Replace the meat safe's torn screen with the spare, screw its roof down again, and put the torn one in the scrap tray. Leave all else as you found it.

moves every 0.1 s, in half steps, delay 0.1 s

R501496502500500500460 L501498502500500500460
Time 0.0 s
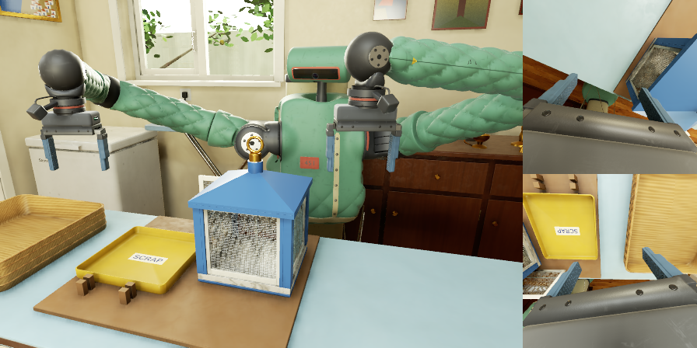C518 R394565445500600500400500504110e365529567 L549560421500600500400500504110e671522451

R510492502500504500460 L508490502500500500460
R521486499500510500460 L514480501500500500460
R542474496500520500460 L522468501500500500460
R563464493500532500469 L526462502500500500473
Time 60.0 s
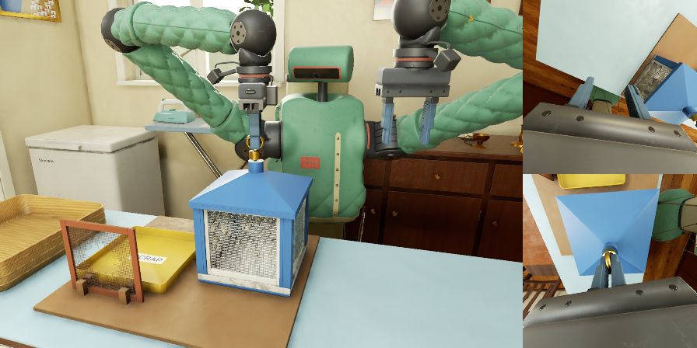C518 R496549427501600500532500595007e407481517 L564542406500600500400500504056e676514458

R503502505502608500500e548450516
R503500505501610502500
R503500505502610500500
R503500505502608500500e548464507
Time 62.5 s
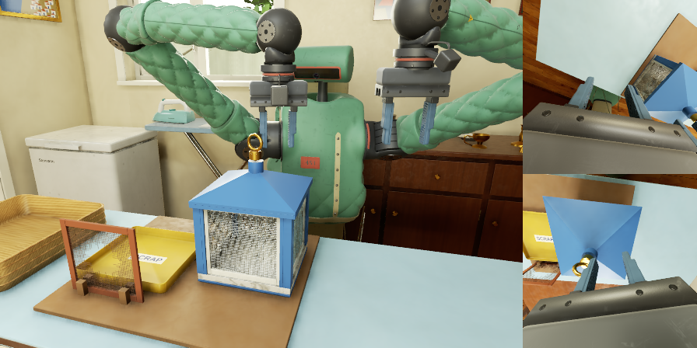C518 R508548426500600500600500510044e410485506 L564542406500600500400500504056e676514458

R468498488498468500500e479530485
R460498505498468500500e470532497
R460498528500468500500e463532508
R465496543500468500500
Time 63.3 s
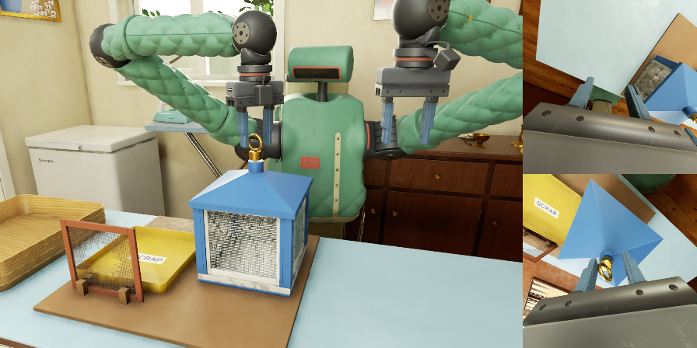C518 R497549435501600499583500556044e397495513 L564542407500600500400500504056e676514458

R540498512501468502500e519504463
R543498492500468500500
R534498477500468500500
R520498468500468500500
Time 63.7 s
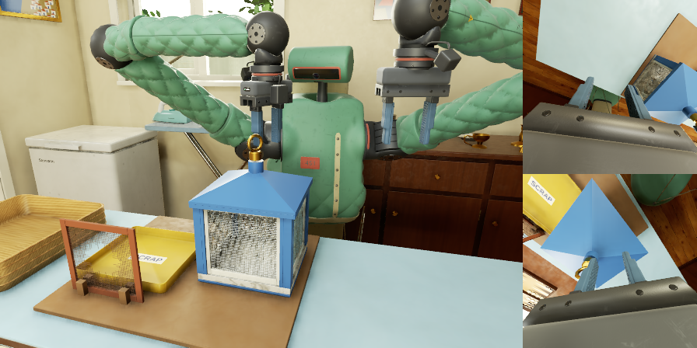C518 R504549436500600500567500574044e401495507 L564542406500600500400500504056e676514458

R500498465500468500500
R480498471500468500500e494528472
R461498482498466500500e478534489
R450498496498468500500e473524510
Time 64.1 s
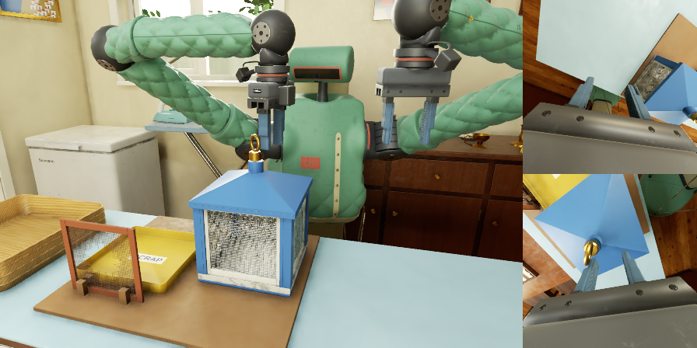C518 R503549428500600500547500588043e399499503 L564542406500600500400500504056e676514458

R447498516500468500500e468522523
R454496528500470500500e466528523
R472496522500482500500
hold
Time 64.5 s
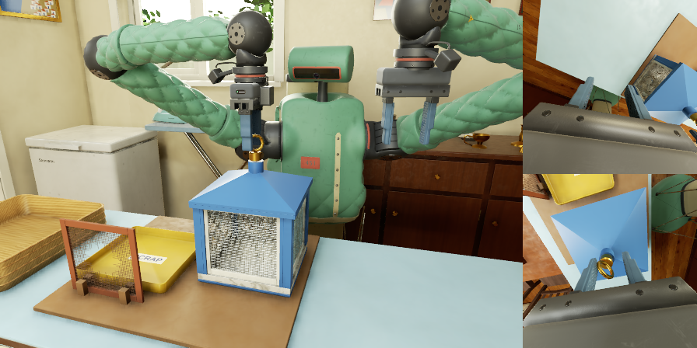C518 R492549432501600500525500597044e392503509 L564542407500600500400500504056e676514458

hold
hold
hold
hold
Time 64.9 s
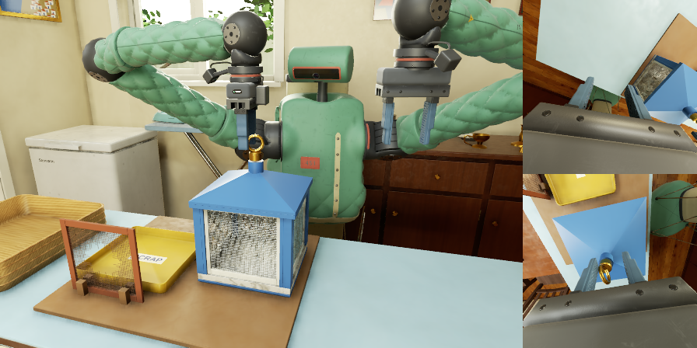C518 R492549432500600500525500597044e392503509 L564542406500600500400500504056e676514458

R497496522500486500500
R497496538500472500500
R511496540500468500500
R528498529500468500500
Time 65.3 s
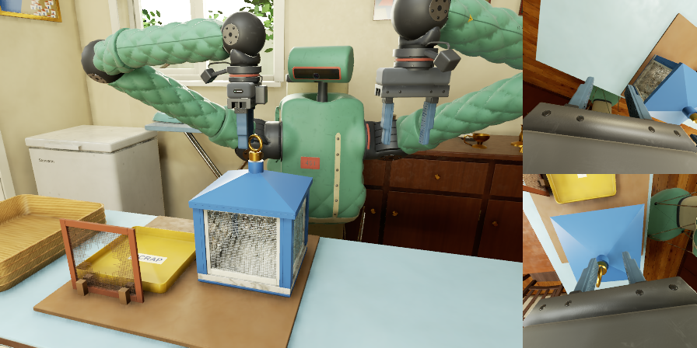C518 R491549436501600500511500599044e390505512 L564542406500600500400500504056e676514458

R542498514500468500500e519500465
R546498499500468500500e525500457
R535498482500468500500e527502455
R520498470500468500500
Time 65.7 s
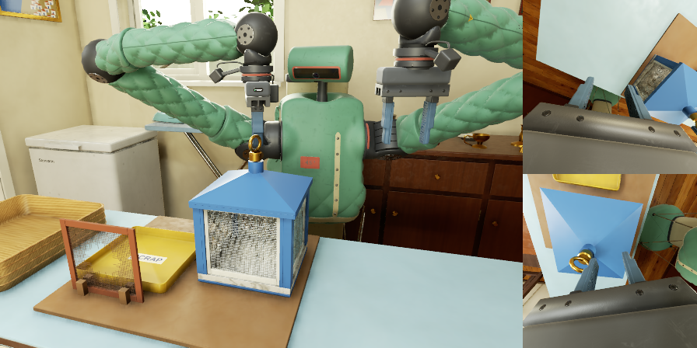C518 R499549438500600500487500599043e394504506 L564542406500600500400500504056e676514458

R497498462500468500500
R478498462500468500500
R460498470500468500500
R449498480500468500500e479538495
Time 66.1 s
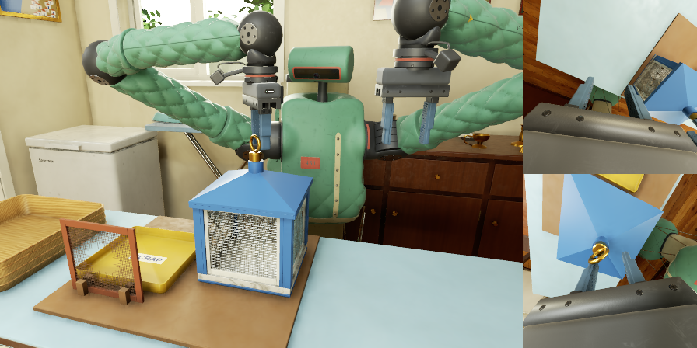C518 R497549430500600500463500593044e394507503 L564542406500600500400500504056e676514458

R450498496500468500500e472536506
R456498512500468500500e477516519
R473496528498468500500e485498527
R490496541500468502500
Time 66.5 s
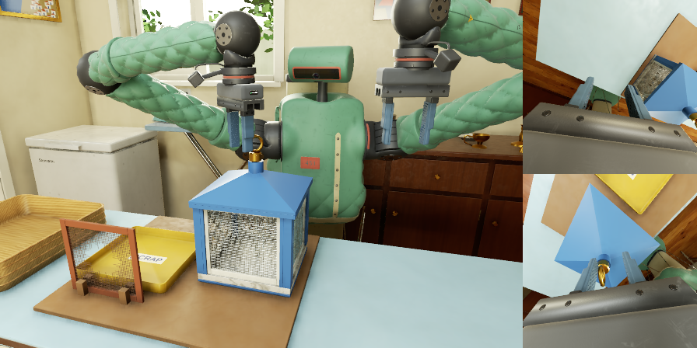C518 R487550429501600501441500581044e388511508 L564542406500600500400500504056e676514458

R511496542500468502500
R529496534500468500500
R539496518500468500500
R541498502500468500500
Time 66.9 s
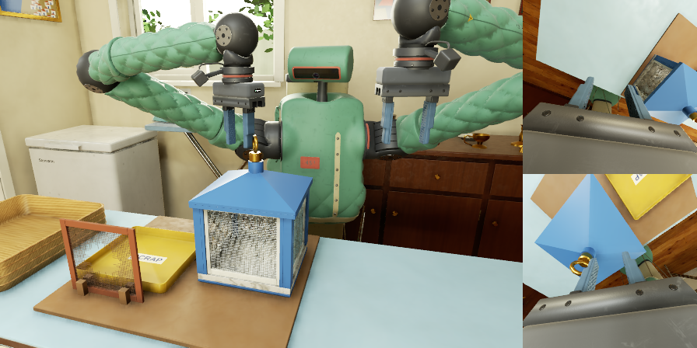C518 R489549437501600500423500564043e388510509 L564542406500600500400500504056e676514458

R533498483502468500500
R522498466500468500500e524508452
R507498452500468500500e519516455
R488498448500468500500e517504471
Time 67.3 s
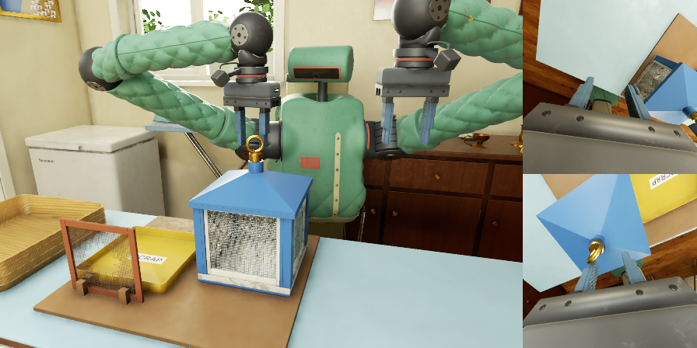C518 R495549431500600500410500543043e392510502 L564542406500600500400500504056e676514458

R474498455500470500500e510492492
R472498471498470500500
R505500505498482500500
R538502530
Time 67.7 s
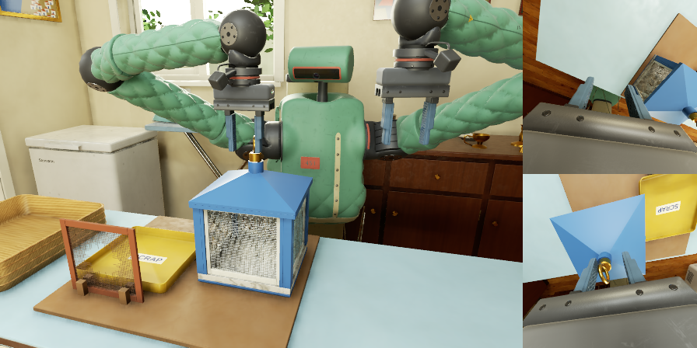C518 R491550424501600501402501521044e393510502 L564542406500600500400500504056e676514458

R537500527500500502500
R516498512
R503498503
hold
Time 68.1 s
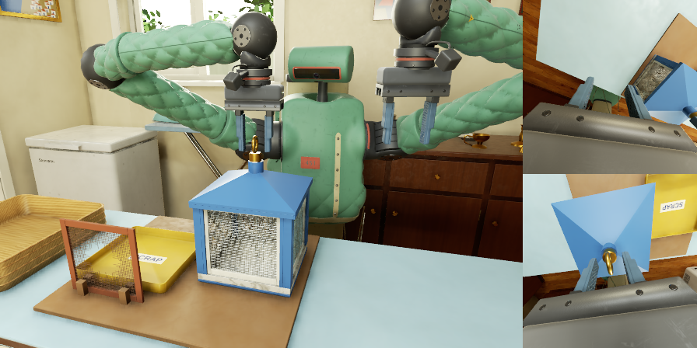C518 R496550427500600500402500521044e394508501 L564542406500600500400500504056e676514458

hold
hold
R503496503500500500460
R503496503500500500460
R501496502500500500460
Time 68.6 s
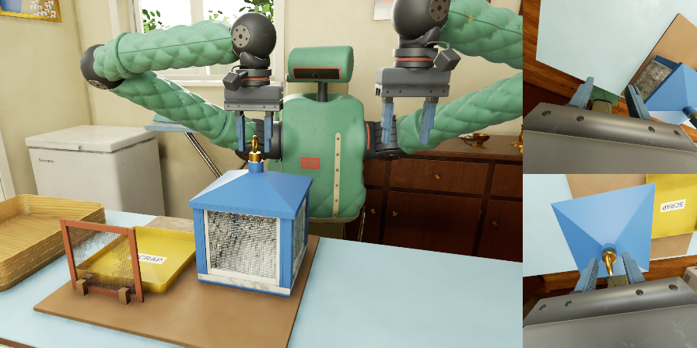C518 R496550427500600501402500521044e394508501 L564542406500600500400500504056e676514458

R501498502500500500460
hold
hold
R501498502500510500500
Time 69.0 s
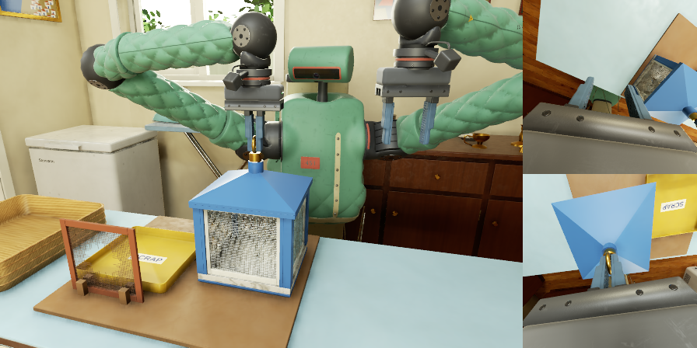C518 R496550427500600501402500521007e394508501 L564542406500600500400500504056e676514458

R501498502500528500500
R501498502500550500500e509490496
R501498502500570500500
R501498502500580500500e514478503
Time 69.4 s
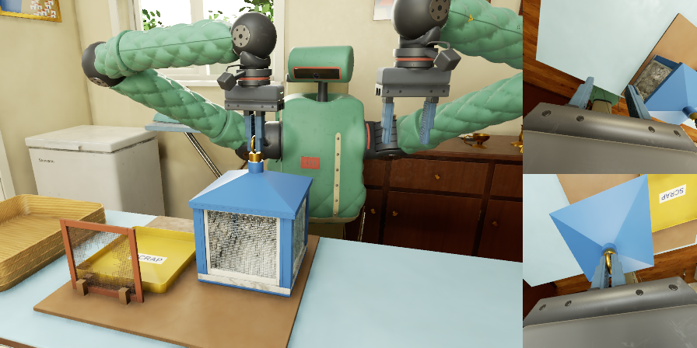C518 R496550427500600501412500547007e395504503 L564542406500600500400500504056e676514458

R501498502500584500500
R501498502500582500500e515476506
R501498502500584500500
R500498502500576500500e516478504
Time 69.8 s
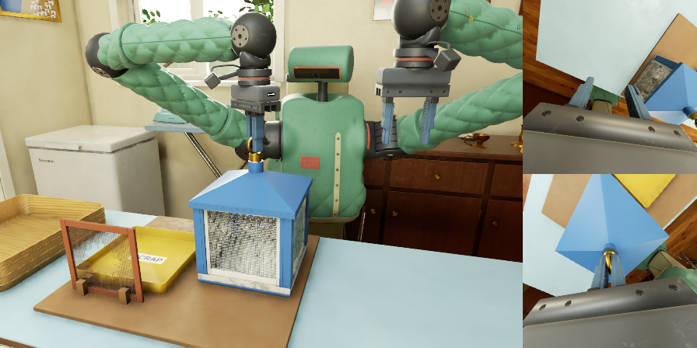C518 R496550427501600500458500591007e398498507 L564542406500600500400500504056e676514458

R500498502500560500500
R500498502500550500500
R501498502500546500500
R501498502500536502500e512490495
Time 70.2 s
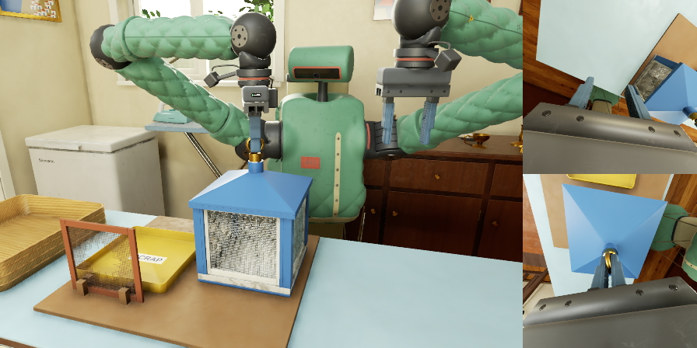C518 R496550427501600500500500600007e400494510 L564542406500600500400500504056e676514458

R501498502500518502500
hold
hold
R500498502500504500528
hold
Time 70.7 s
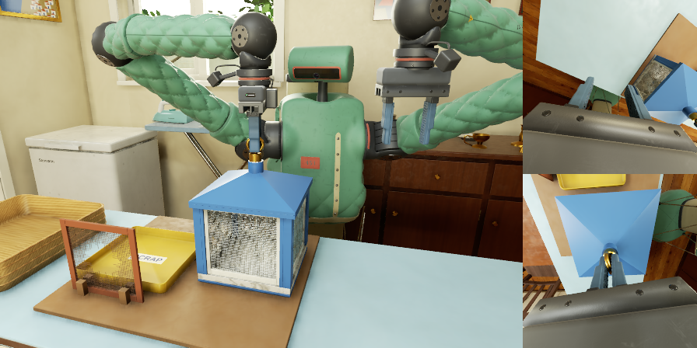C518 R496550427500600500511500599008e400493510 L564542406500600500400500504056e676514458

hold
hold
R503494503500500500500
R503482503
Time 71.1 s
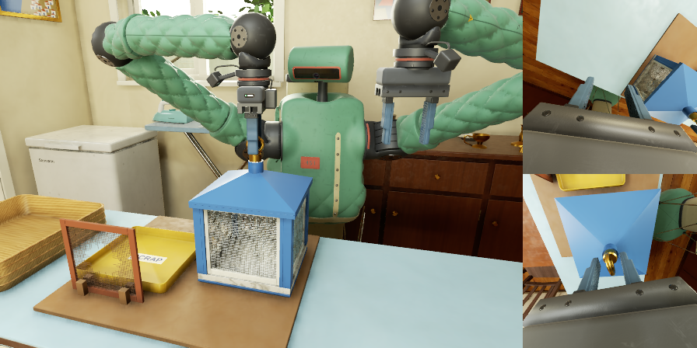C518 R496550427500600500513500599036e400493510 L564542406500600500400500504056e676514458

R501464502
R500438502
R490422498
R460444486500504500500e496504501
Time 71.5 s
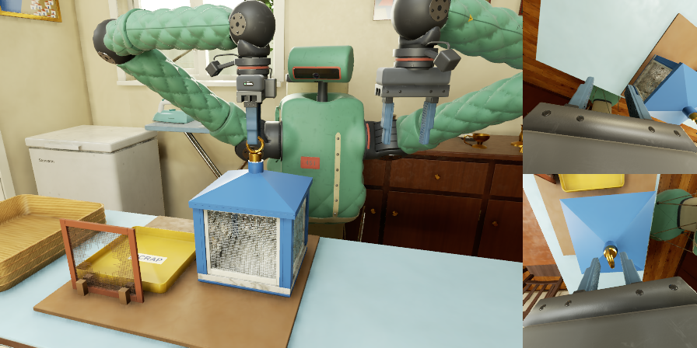C518 R495541427501600500512500599036e401490513 L564542406500600500400500504056e676514458

R426474474500506500500e477526501
R409500468500506500500e471534501
R405508467500506500494e471534501
R411516468500506502500e473534500
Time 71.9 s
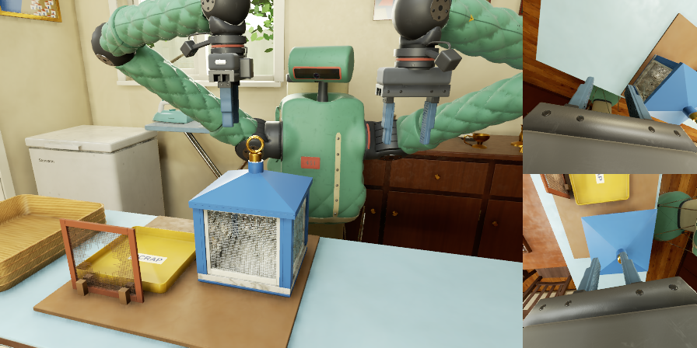C518 R479537421501600500516500599036e394496516 L564542406500600500400500504056e676514458

R415522469500506502500e476536496
R420532473500506502500e476536496
R420540473e477536494
R421548471500504500500e477538492
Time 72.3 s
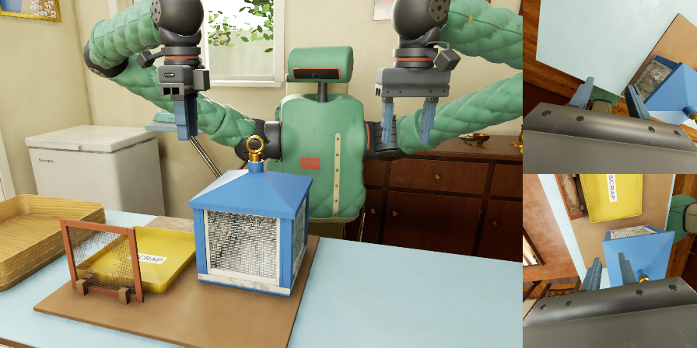C518 R460543413501600500521500598030e388504518 L564542406500600500400500504056e676514458

R425552472500506500500e480538491
R424554474500506502500e481538491
R428550474498506501500e483536492
R428552474e484536488
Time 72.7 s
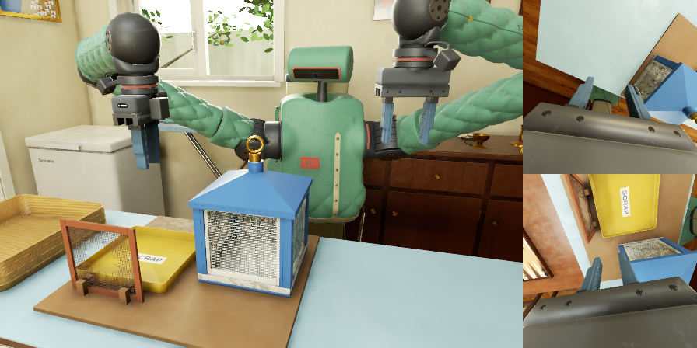C518 R440557406501600500525500597030e382512519 L564542406500600500400500504056e676514458

R428550474500504500500e487532487
R434546476500504500500e491528486
R445540481500504502500e495524485
R467522490
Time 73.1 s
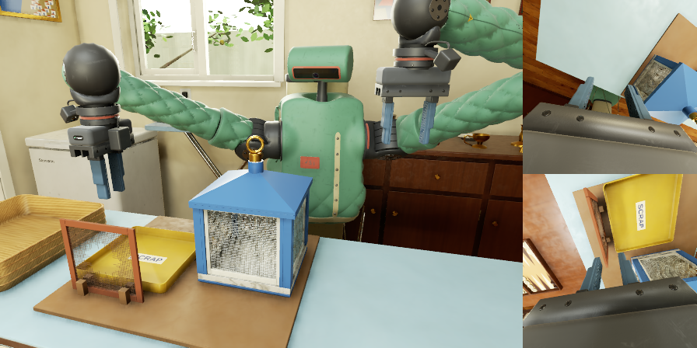C518 R425568400501600500528499596030e379519519 L564542406500600500400500504056e677514458

R484508496500502502500
R494502499
hold
hold
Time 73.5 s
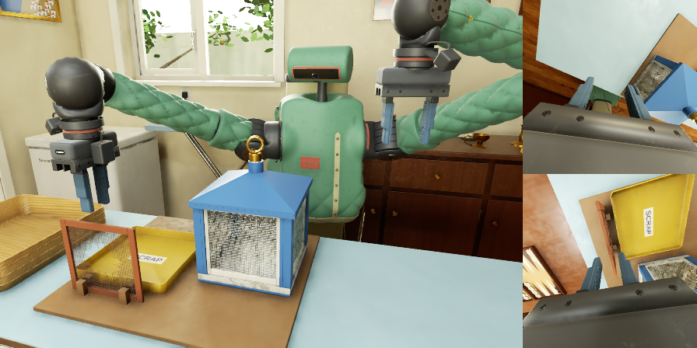C518 R423570399500600500529500596030e378519519 L564542406500600500400500504056e677514458

R503496503
hold
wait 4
R503512503
R503530503
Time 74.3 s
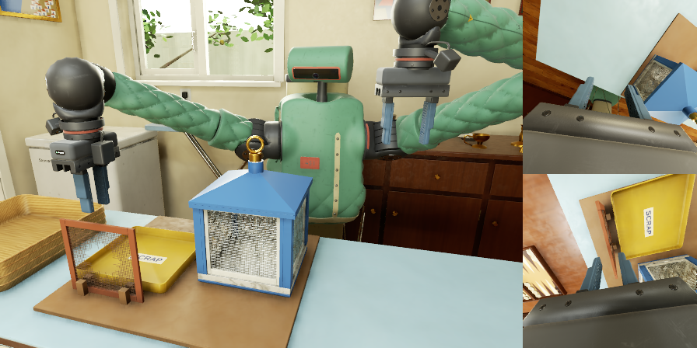C518 R423570399500600500529500596030e378520519 L564542406500600500400500504056e677514458

R503546503
R503554503
R501542502
R501524504498500500470e499516485
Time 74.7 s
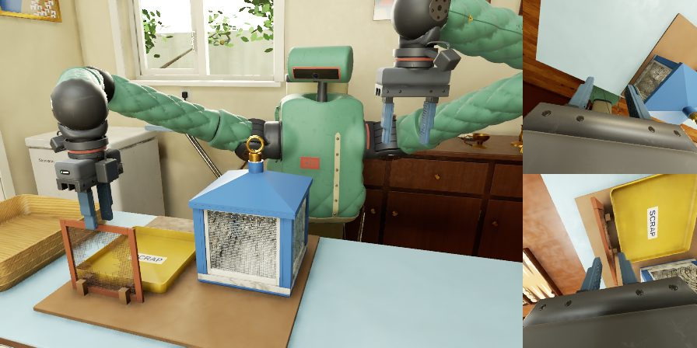C518 R423581400500600500529500596030e377523518 L564542406500600500400500504056e677514458

Re501510486
R501498502500500500500
hold
hold
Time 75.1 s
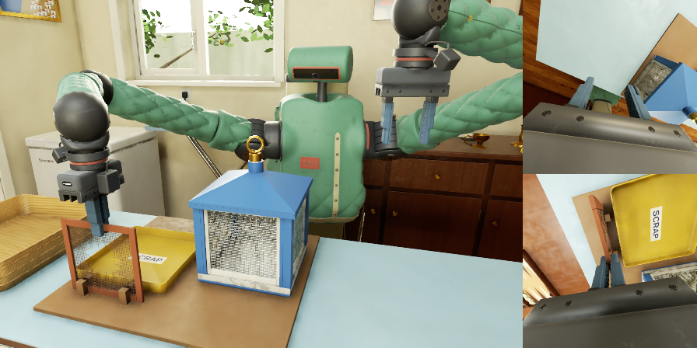C518 R423583400500600500529500596005e376524518 L564542406500600500400500504056e677514458

hold
R501494502
R501480502
R503464503
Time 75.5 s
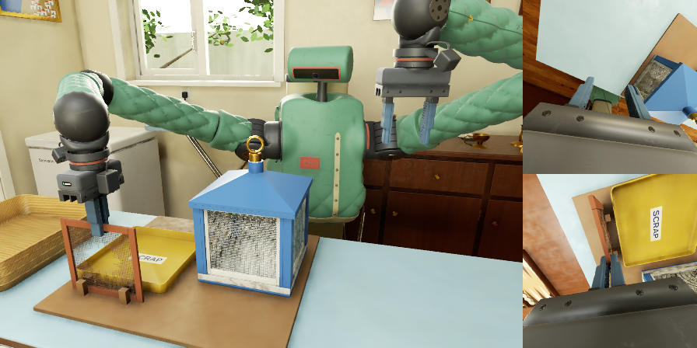C518 R423582400500600500529500596005e377523518 L564542406500600500400500504056e677514458

R504446507498500501500
R506438518491500502500e500492508
R512454544478500505500e478514542
R515484567467500510500e458540574
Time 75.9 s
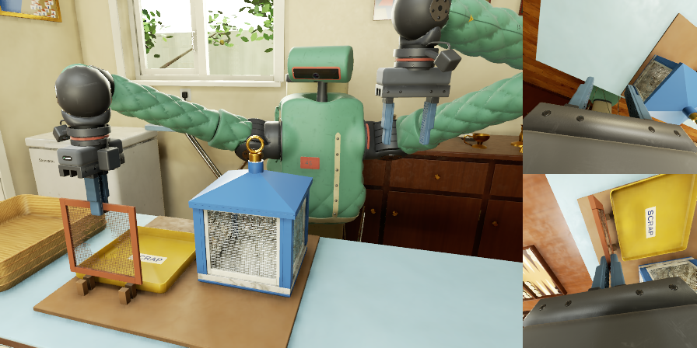C518 R424572404498600492529508595005e374523525 L564542406500600500400500504056e677514458

R517502582458500513500e450562589
R521512585456500514500e452576589
R522520581456500514500e456594582
R521526575460500513500
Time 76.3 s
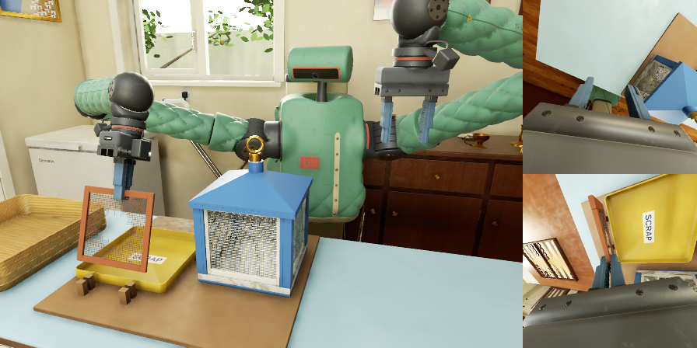C518 R429575424487589456525546585005e363541547 L564542407500600500400500504056e677514458

R518526562467500510500
R514520546474500506500
R509510529485500505500
R506504516493500502500
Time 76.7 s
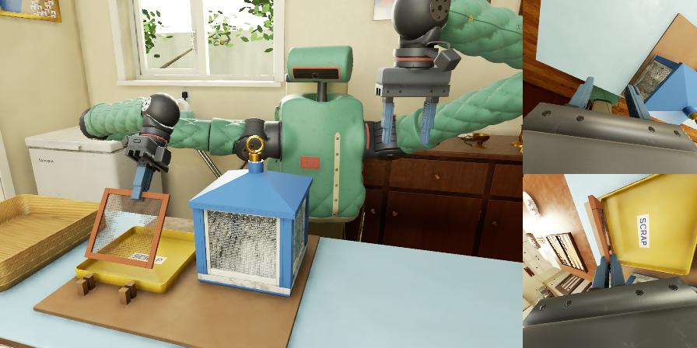C518 R431579432483580442523561576005e358558557 L564542406500600500400500504056e677514458

hold
hold
R501496502
hold
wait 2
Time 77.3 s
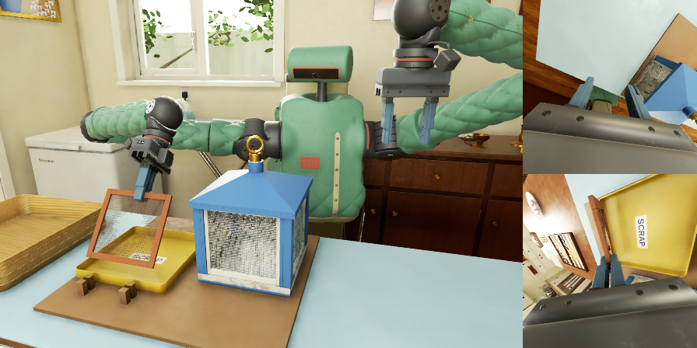C518 R431580433483579442523561576005e358559558 L564542406500600500400500504056e676514458

R499506496498500500500
R497518489498498500500
R497530487
R497536489
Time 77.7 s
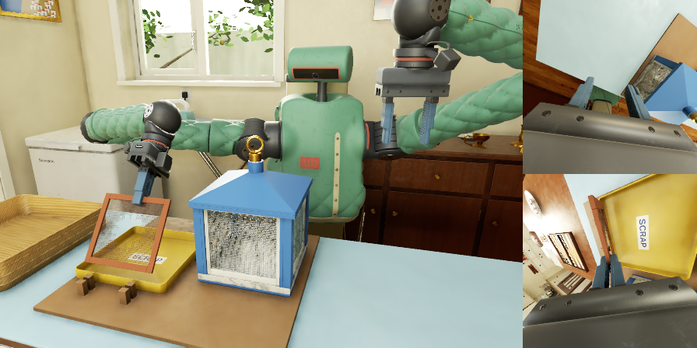C518 R430584430483579441523561576005e358560558 L564542406500600500400500504056e677514458

R498526493
R500512498500500500540
R502504500500500500540
R503498503498500500540
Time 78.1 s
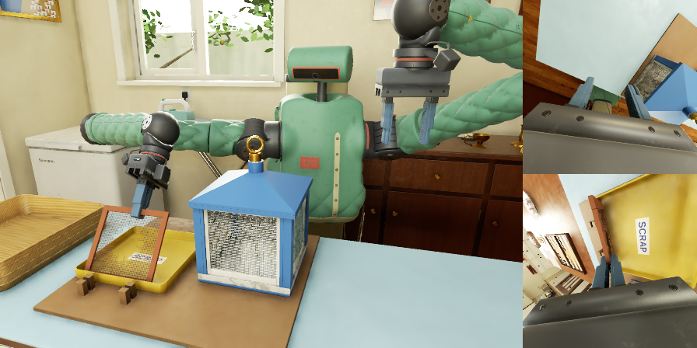C518 R429589429483579441523561576015e358560557 L564542406500600500400500504056e677514458

R503496503498500500532
R501496502
hold
R501498502
R502510507
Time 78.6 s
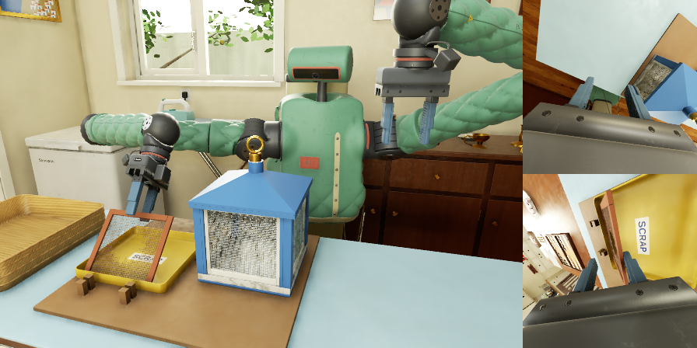C518 R429589429484579440523562575047e358561558 L564542406500600500400500504056e677514458

R505524512501500502500
R507538520
R509546529
R510550533
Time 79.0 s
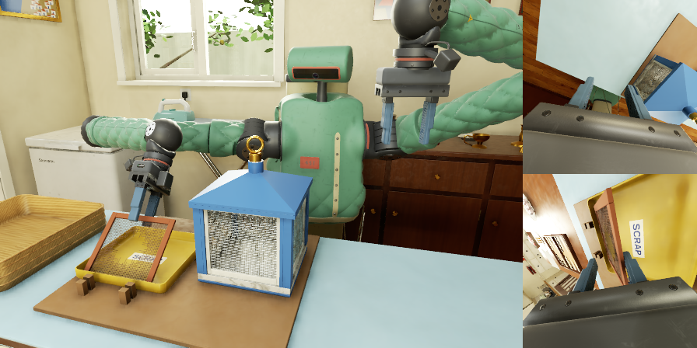C518 R430596432483579441522561576047e357566560 L564542406500600500400500504056e676514458

R509548531
R510544527
R509538523
R509526523
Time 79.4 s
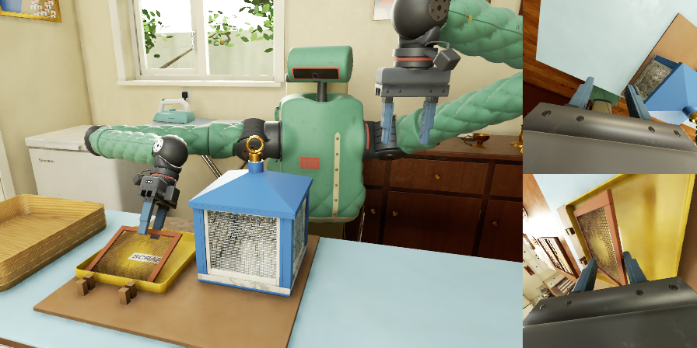C518 R432607438483579441522562576047e357574564 L564542406500600500400500504056e677514458

R508512525
R510496527
R508478527500500500523
R504452517502500500500
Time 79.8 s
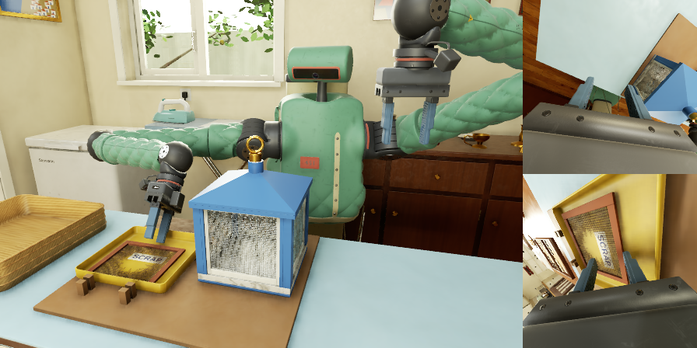C518 R434609443483579441522561576047e357579567 L564542406500600500400500504056e677514458

R503428505504500499500
R501412494514500495500
R498408491522500493500
R498414491520500494500e505420464
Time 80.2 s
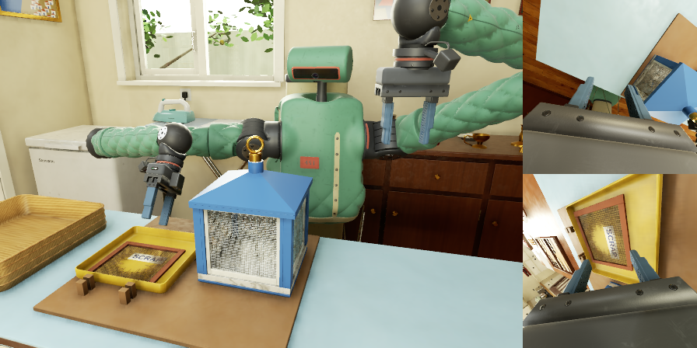C518 R434594444485583447524555580070e357567562 L564542406500600500400500504056e677514458

R499430494517498496500
R500456498511500497500
R500474500505500497500
hold
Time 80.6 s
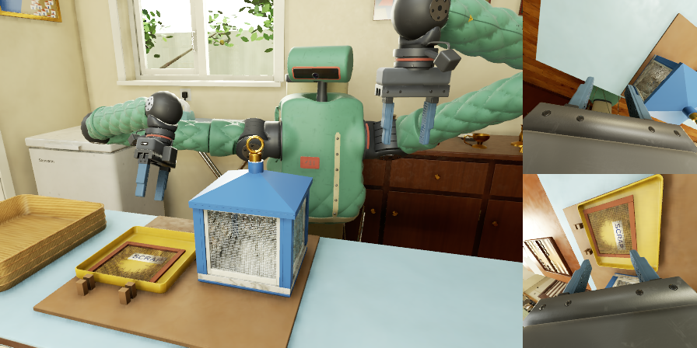C518 R433581442488589456525545585070e358559558 L564542406500600500400500504056e676514458

hold
hold
hold
hold
R502498500
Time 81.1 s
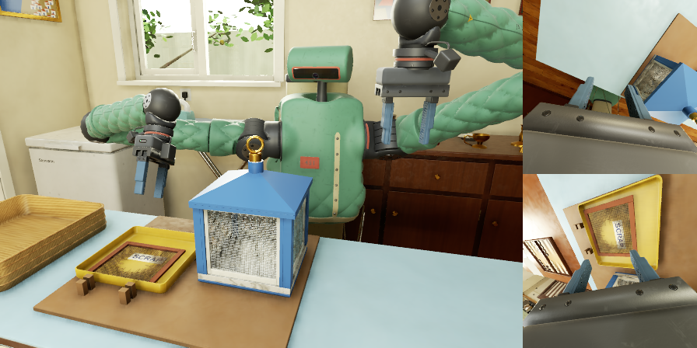C518 R433581442489589457525545586070e358559558 L564542406500600500400500504056e677514458

hold
hold
hold
hold
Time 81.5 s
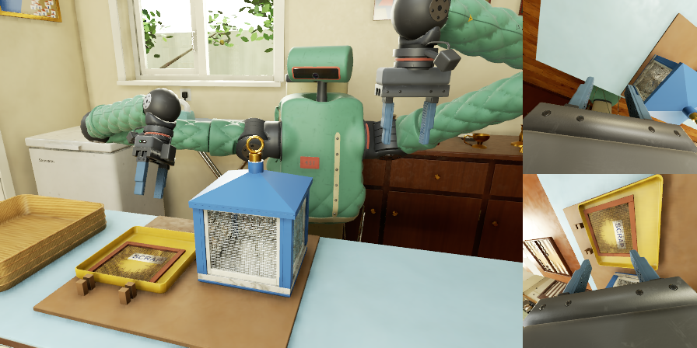C518 R433581442489589457525545586070e358558558 L564542406500600500400500504056e677514458

hold
hold
hold
hold
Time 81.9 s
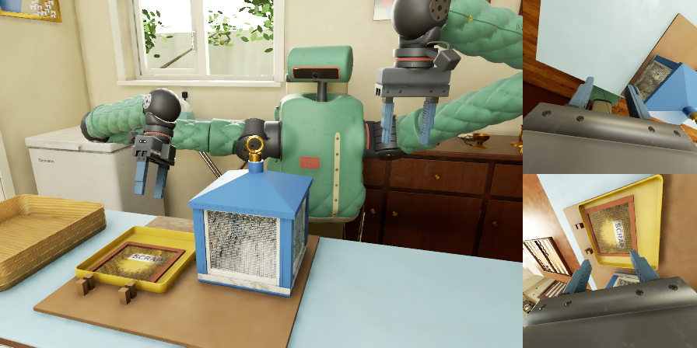C518 R433581442489589457525545586070e358558558 L564542406500600500400500504056e677514458

done
